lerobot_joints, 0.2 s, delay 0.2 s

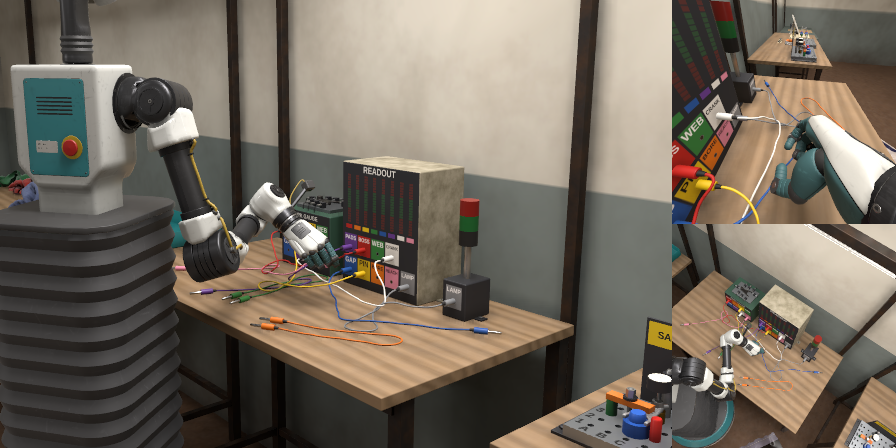R joints -9 19 109 -30 -108 141, 299 -467 945, 38 -39 -84, -72 -69 0, 12, tips 17 28 106, 17 66 108, 6 44 74, -10 40 66, -22 39 59. Torso joints 457. Base. Camera -1439 -956 1435, 94 26 -21, 27 -96 0
{"j1.pos": -8.7, "j2.pos": 18.8, "j3.pos": 108.9, "j4.pos": -29.9, "j5.pos": -108.4, "j6.pos": 141.2, "grip.pos": 13, "thumb_x.pos": 17.3, "thumb_y.pos": 27.6, "thumb_z.pos": 106.1, "index_x.pos": 17.3, "index_y.pos": 66.4, "index_z.pos": 107.8, "middle_x.pos": 5.9, "middle_y.pos": 43.5, "middle_z.pos": 74.5, "ring_x.pos": -10.1, "ring_y.pos": 40.1, "ring_z.pos": 66.4, "little_x.pos": -21.7, "little_y.pos": 39.3, "little_z.pos": 59.5, "t1.pos": 456.8, "forward.pos": 0.0, "left.pos": 0.0, "turn_left.pos": 0.0}

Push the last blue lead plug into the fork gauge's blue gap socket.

{"j1.pos": -8.6, "j2.pos": 18.5, "j3.pos": 108.9, "j4.pos": -30.4, "j5.pos": -108.4, "j6.pos": 141.0, "grip.pos": 13, "thumb_x.pos": 17.5, "thumb_y.pos": 27.8, "thumb_z.pos": 106.1, "index_x.pos": 16.9, "index_y.pos": 66.9, "index_z.pos": 107.6, "middle_x.pos": 5.8, "middle_y.pos": 43.5, "middle_z.pos": 74.4, "ring_x.pos": -10.1, "ring_y.pos": 40.0, "ring_z.pos": 66.4, "little_x.pos": -21.5, "little_y.pos": 39.4, "little_z.pos": 59.5, "t1.pos": 456.8, "forward.pos": -39.3, "left.pos": -59.4, "turn_left.pos": -3.9}
